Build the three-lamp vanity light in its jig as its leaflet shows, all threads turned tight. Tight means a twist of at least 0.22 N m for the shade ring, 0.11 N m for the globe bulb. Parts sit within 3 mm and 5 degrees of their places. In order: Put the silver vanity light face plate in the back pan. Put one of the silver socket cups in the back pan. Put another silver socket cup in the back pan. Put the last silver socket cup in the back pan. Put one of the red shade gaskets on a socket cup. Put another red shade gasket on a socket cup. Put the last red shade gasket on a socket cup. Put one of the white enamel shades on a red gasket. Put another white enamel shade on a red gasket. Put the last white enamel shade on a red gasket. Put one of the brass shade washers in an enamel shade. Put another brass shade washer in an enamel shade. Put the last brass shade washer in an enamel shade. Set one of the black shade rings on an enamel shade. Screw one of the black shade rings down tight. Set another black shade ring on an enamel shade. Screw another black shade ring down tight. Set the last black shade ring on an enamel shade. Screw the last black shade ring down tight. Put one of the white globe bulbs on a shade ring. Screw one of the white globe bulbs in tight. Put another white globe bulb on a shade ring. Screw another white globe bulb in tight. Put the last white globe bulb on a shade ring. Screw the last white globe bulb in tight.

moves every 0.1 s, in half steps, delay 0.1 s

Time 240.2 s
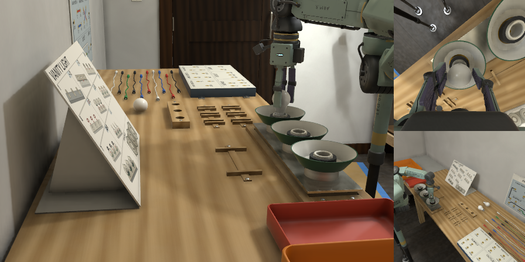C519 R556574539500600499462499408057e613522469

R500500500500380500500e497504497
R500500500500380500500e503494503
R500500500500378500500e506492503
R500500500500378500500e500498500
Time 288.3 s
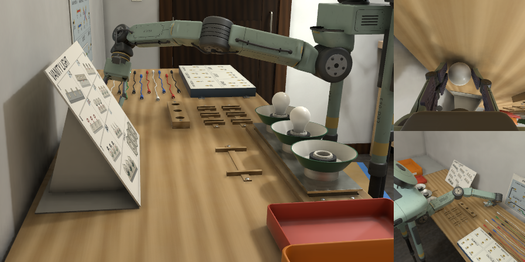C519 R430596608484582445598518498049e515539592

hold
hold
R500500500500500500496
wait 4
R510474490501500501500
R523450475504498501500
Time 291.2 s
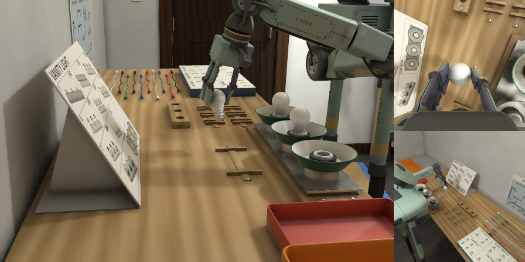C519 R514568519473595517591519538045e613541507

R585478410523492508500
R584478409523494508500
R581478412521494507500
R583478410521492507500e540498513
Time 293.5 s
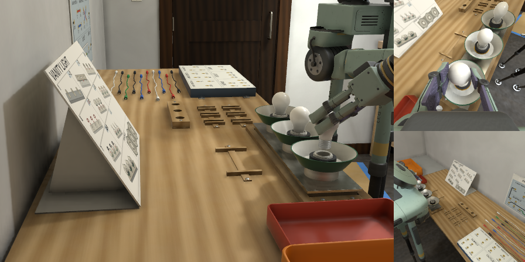C519 R565567464450569552579513560045e634546511

R500524500
R500518500
R500514500
hold
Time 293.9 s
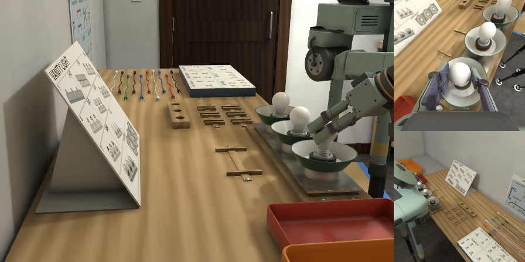C519 R565572464449569552579513560046e635549511

hold
R500500500
hold
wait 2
R500500500500500500512
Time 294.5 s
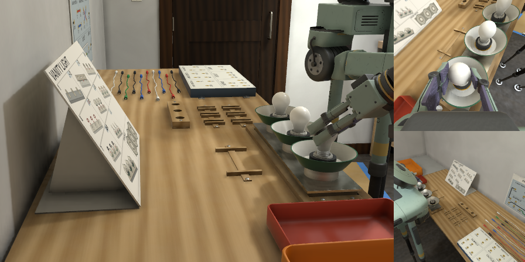C519 R565573464449569552579513560045e635549511

hold
hold
hold
hold
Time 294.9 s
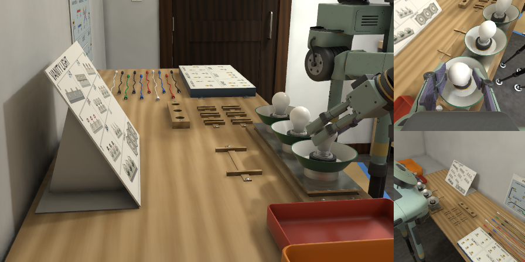C519 R565573464449569552579513560057e635549511

R499502501501490487500
R497504500501478470500
R497502500499468460500
R499500501497462456500
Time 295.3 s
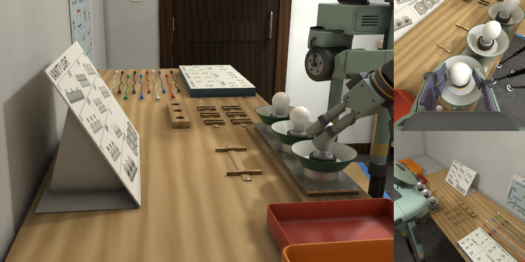C519 R564573464454575547573502568058e636546512

R499500501497454453500
R499500501493450452500
R499500501492446454500
R500498503489444456500e498442520
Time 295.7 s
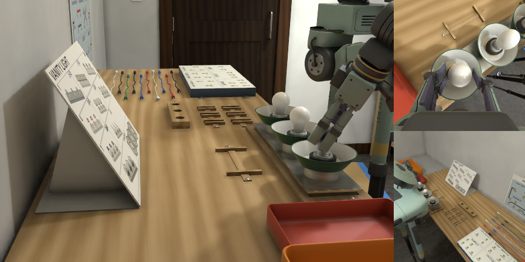C519 R564573464470590531544484589058e637534515

R500500503485440458500e499466513
R499500501482438461500e496486504
R497500500479438464500e494500497
R497500500478442468485e490498496
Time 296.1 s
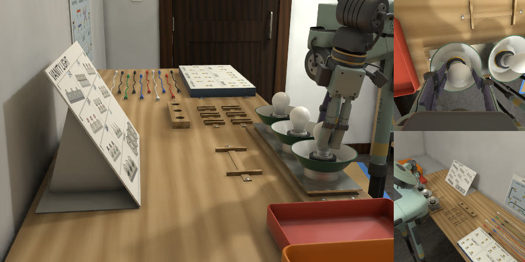C519 R564573464489599510496489599057e637526518

R499502501484460479500
hold
hold
hold
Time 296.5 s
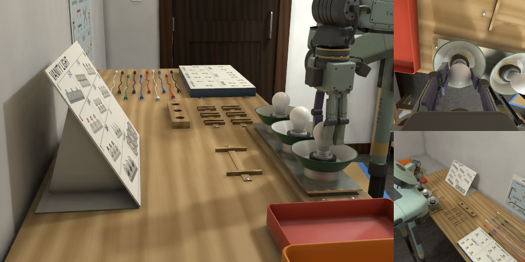C519 R564573464501600500472501596046e635525518

R499500501500500500500
R499500501500500500495
hold
hold
hold
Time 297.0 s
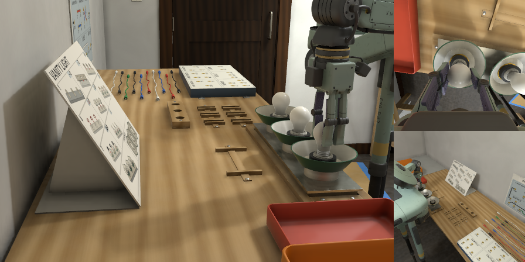C519 R564573464501600499472501596045e635525518

hold
R499500501501544501500
R499500501501588501500
R499500501501612501500e503530489
R499500501503618500500
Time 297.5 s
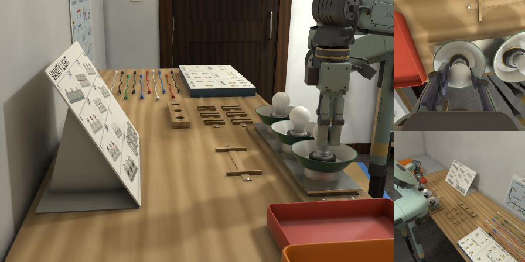C519 R564574464501600499514501599045e636526517

R499500501503620500500
R499500501503620500500
R499500501503620500500
R499500501501624499500
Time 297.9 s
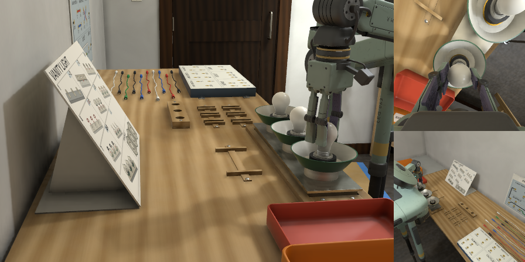C519 R564574465500600499585500552045e636532515

R499500501501622499500e496498499
R497500500501622499500
R497500500501622499500
R497500500501622499500e496498499
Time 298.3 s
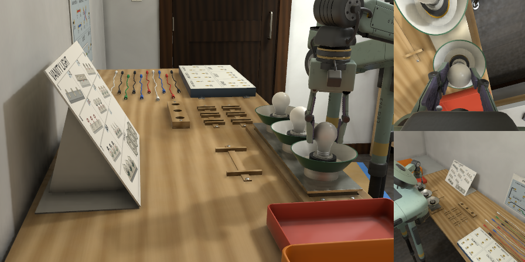C519 R564574465500600500594500466045e636534515

R497500500501622499500e497488503
R497500500500620500500
R497500500500622500500
R496500502500624500500e500492503
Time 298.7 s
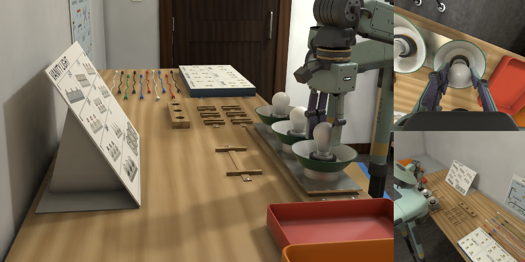C519 R564574464500600500532500405045e636534514

R496500502500624500500
R496500502500624500500
R496500502500622500500e499496501
R497500503501620501500e502488504
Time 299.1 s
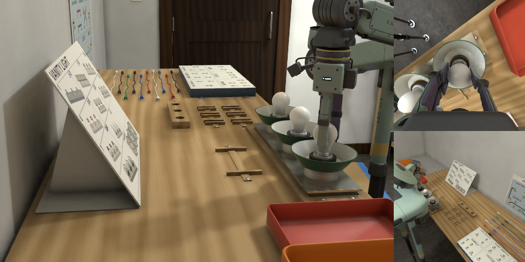C519 R564574464501600500446500416045e636535514

R497500503501622501500
R497500503501620499500e500510497
R497500503501622499500e497490503
R497500503501622499500
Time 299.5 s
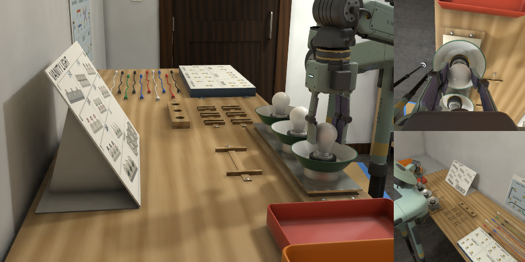C519 R564574464500600499400500491045e636535514

R497500503501614499500
R497500503501600499500
R497500503501562499500
hold
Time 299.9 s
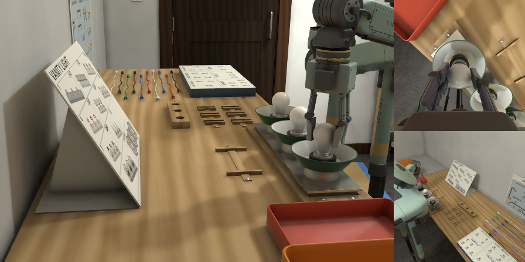C519 R564574464500600500422500563045e636536514

R499500501500504500500
hold
R500500500
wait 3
R499500501500450500512
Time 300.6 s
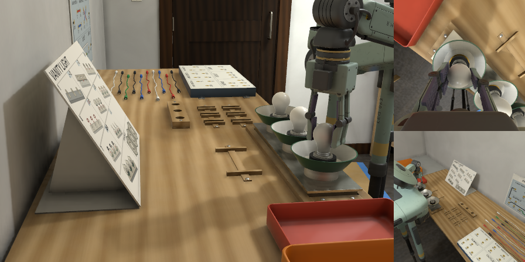C519 R564574464500600500425500566045e636536514

R499500501500400500500
R499500501500380500500
R501500501500380500500
R501498501500378500500
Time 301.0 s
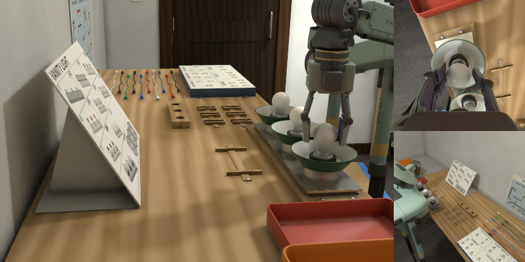C519 R563574465501600500400501503057e636534515

R500500500500378500500
R500500500500378500500
R500500500499378501500
R500500500497378500500
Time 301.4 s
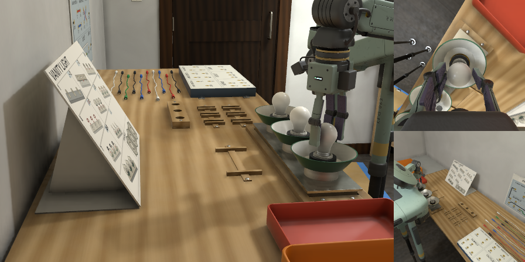C519 R564574465500600500435500424057e636529516

R500500500500378500500e499488504
R500500500500378500500e499496501
R500500500500378500500e499496501
R500498500500378500500e500500500
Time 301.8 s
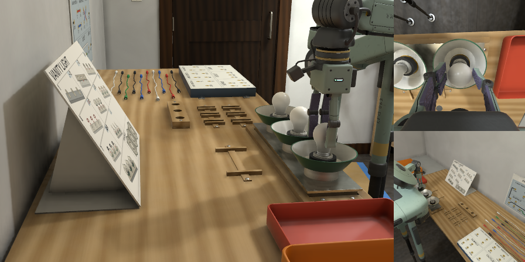C519 R564574465501600500518500402057e636526517

R500500500499376501500
R500502500500378500500e501506499
R500500500500380500500e500508497
R499500499500380500500
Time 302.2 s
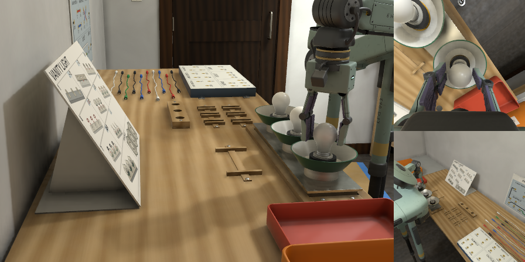C519 R564574465500600500588500453057e636526518

R500498500499378499500e503504500
R500500500499378499500
R500502500500376500500e501504499
R500498500499378501500e501502499
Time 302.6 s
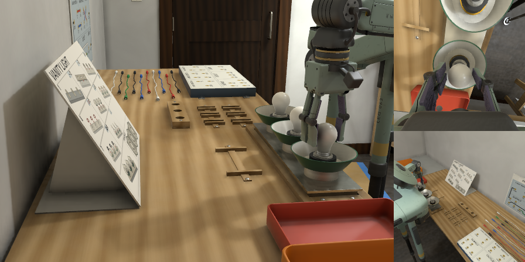C519 R564574465501600500591499541057e636526517

R500500500499380501500
R500500500500378500500e499504499
R500500500500392500485
R500502500500478500500
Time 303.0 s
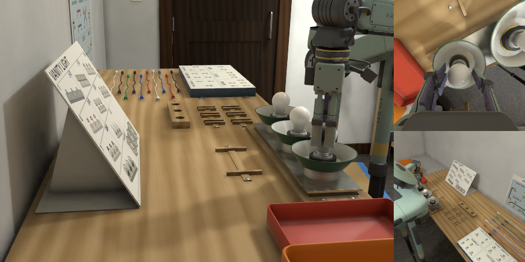C519 R564574465500600500527500596057e636526517

R500498500500568500500
R500500500501614499500e503530489
R500502500501620499500
R500502500501620501500
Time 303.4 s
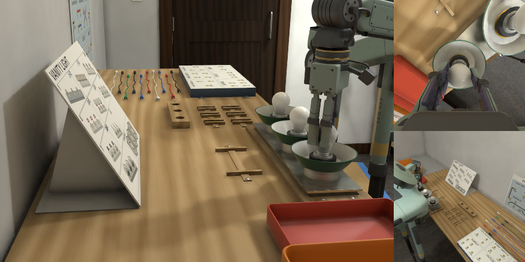C519 R564574465501600500567500574046e636529516

R500502500501622501495
R499502499500624500500
R499502499500624500500e497506497
R499502499500622500500e499494501
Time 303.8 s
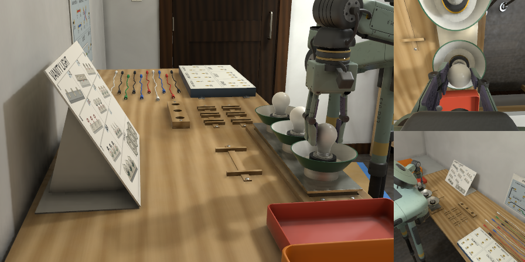C519 R564574465500600500600500494045e636534515

R497502500500624500500
R497502500500622500500
R497502500500620500500e497494500
R497502500500622500500
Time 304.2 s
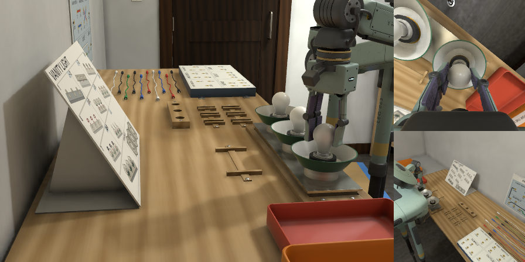C519 R564575465500600500558500418045e636535514

R497502500500624500500
R496502502501624499500e497498500
R496502502500624500500e497486503
R496502502500624500500
